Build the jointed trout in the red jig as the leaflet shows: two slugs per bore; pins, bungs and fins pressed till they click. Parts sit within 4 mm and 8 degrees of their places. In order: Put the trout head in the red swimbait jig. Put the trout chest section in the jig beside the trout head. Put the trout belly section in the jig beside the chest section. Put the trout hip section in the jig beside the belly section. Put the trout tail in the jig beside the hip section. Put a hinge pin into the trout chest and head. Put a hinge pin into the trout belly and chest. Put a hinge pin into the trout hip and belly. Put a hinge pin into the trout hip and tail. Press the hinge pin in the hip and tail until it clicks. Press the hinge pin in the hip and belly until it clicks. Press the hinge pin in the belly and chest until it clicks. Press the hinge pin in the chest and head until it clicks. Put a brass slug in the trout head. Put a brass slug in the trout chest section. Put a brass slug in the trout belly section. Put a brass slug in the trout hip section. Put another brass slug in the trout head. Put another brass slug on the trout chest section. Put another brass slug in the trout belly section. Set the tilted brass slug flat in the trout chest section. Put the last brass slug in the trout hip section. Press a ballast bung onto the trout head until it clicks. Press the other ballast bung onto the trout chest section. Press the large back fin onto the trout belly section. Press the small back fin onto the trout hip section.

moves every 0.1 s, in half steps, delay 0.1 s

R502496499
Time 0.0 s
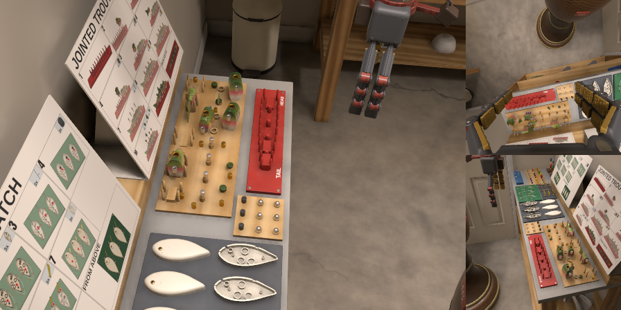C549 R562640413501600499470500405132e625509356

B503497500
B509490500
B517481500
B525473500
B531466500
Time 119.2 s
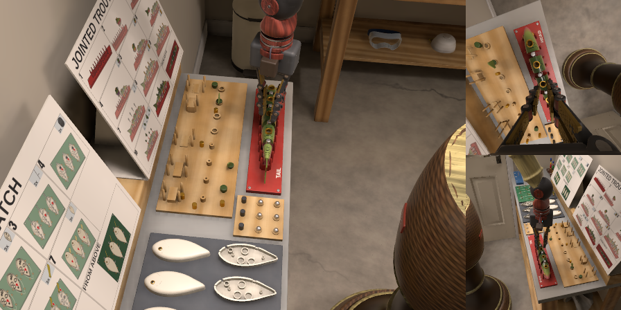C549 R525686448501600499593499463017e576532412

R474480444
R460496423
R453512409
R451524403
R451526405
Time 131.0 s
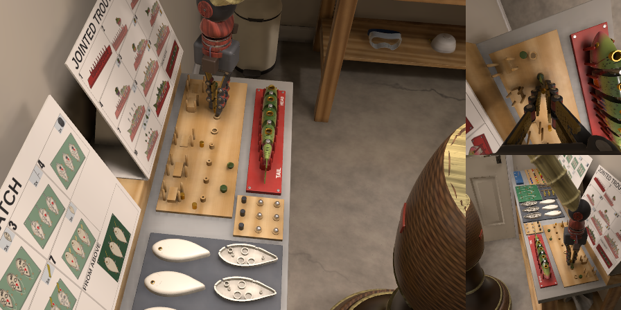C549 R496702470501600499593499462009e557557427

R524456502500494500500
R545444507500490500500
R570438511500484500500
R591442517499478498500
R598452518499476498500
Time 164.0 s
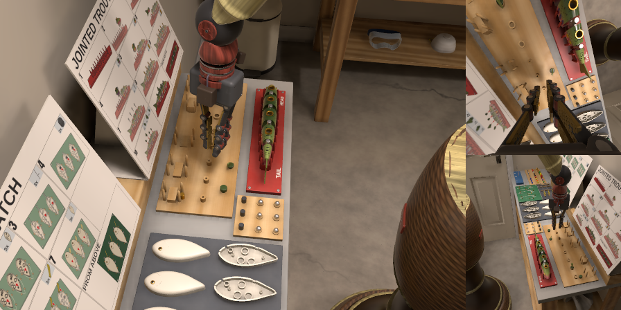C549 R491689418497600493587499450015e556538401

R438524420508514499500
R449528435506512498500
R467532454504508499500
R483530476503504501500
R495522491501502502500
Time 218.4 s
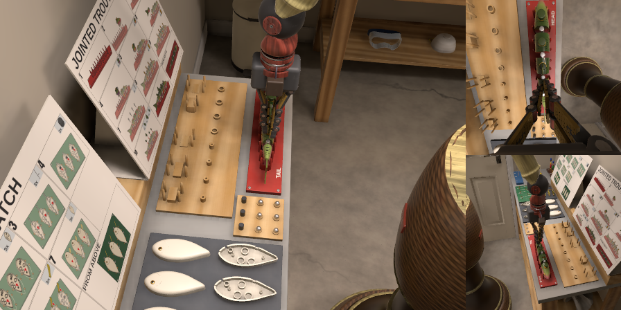C549 R525689437501600500600499490010e572530409

hold
hold
R504500499
hold
R504492499
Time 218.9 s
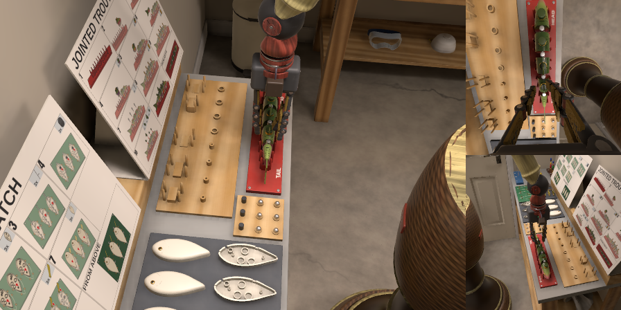C549 R525690437501600500600499490034e572531409

R504480499
R502460499
R500440500
R500428500
R502422499
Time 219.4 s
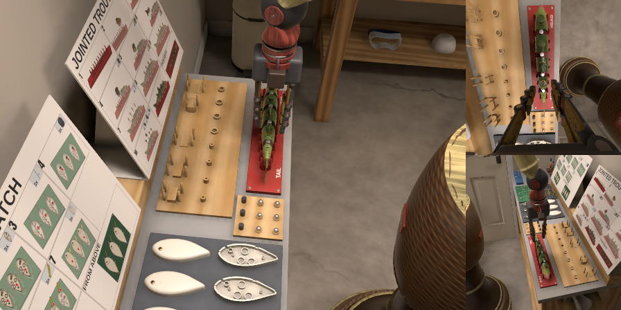C549 R525680437501600500600499490036e578524406

R502428499
R501440502
R501460502
R500478500
R502490499
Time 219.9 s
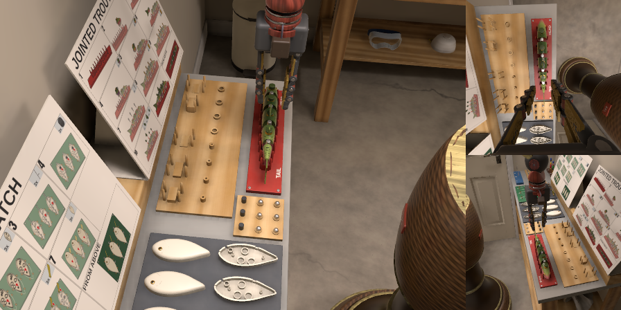C549 R525665437501600500600499490036e585518401

hold
hold
hold
hold
hold
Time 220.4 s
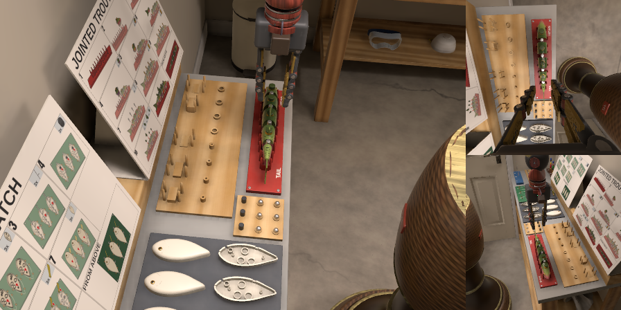C549 R525665437501600500600499490036e585518401

hold
hold
hold
hold
hold
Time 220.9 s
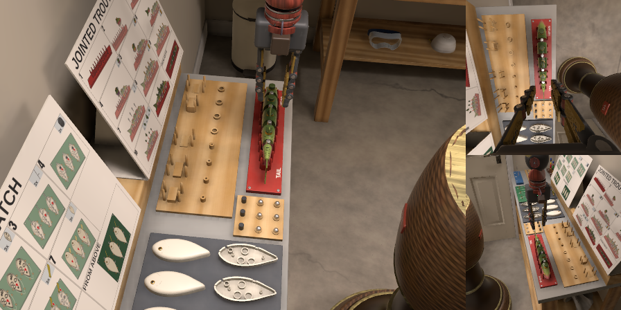C549 R525665437501600500600499490036e585518401

done
